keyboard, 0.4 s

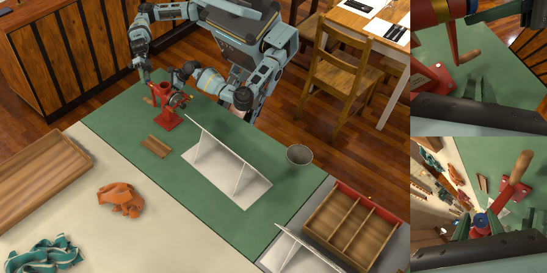R -296 1312 1461, 21 44 -87, 43 76 49, 37. L -213 1401 1508, -71 70 -2, -4 -1 100, 13. Base. Camera 1501, 0 76 65, 100 0 0

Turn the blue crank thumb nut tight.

R> d8 f11 w7 x1
